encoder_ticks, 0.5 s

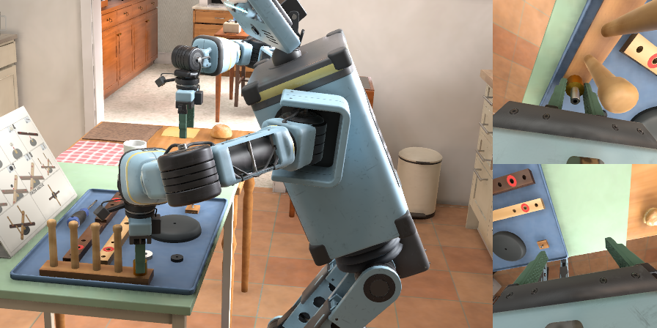R joints 132 66 -98 125 -80 92 -121, 399 -296 203, 0 0 -100, 0 -100 0, 110. L joints 119 61 -114 125 79 -72 -100, 398 279 47, 1 0 -100, 26 -97 1, 31. Torso joints 421. Base. Camera 46 1662 759, 8 -95 -32, -99 -10 4
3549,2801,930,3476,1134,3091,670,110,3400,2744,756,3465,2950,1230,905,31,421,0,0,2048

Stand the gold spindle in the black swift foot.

3554,2802,933,3476,1138,3095,671,110,3469,2701,787,3491,3033,1180,1148,0,418,0,0,2048
